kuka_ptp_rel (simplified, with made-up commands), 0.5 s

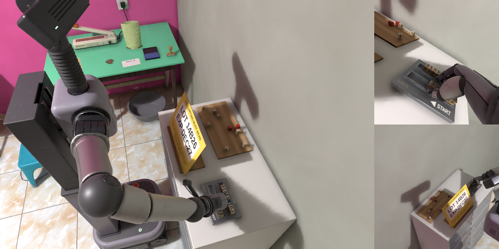R joints 163 62 -27 110 24 -11 -75, 432 -337 40, 3 37 -93, 100 -2 3, 4, tips 13 29 104, 14 52 105, 6 38 53, -8 36 47. Torso joints 813. Base. Camera 264 -672 899, 14 63 -76, 97 -23 -2

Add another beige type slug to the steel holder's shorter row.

GRIP(10.0)
SET_thumb({thumb_x -1.3, thumb_y -12.1, thumb_z 2.5})
SET_index({index_x -0.9, index_y 11.9, index_z 2.9})
